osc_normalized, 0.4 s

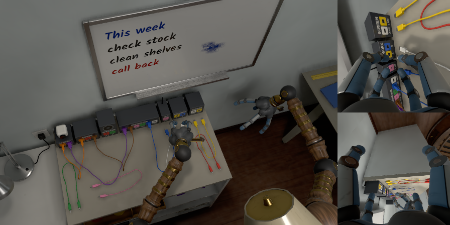R 744 -405 94, 9 49 -86, -59 73 36, 195, tips 0 -110 179, 109 0 179, 0 109 179, -109 0 179. L 795 -2 89, 75 -23 -61, -62 -57 -54, 41, tips 0 31 179, 31 0 179, 0 -30 179, -31 -1 178. Base. Camera 67 357 1755, 44 -17 -88, -29 -96 4

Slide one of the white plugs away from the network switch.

[0.000, 0.000, 0.000, 0.000, 0.000, 0.000, -1.00, 0.000, 0.000, 0.000, 0.000, 0.000, 0.000, 0.000, 0.000, 0.000, 0.000, 0.000, 0.000, 0.007, -0.125, -0.139, 0.031, -0.011, -0.075, 0.58, 0.000, 0.000, 0.000, 0.000, 0.000, 0.000, 0.000, 0.000, 0.000, 0.000, 0.000, 0.000, 0.000, 0.000, 0.000]
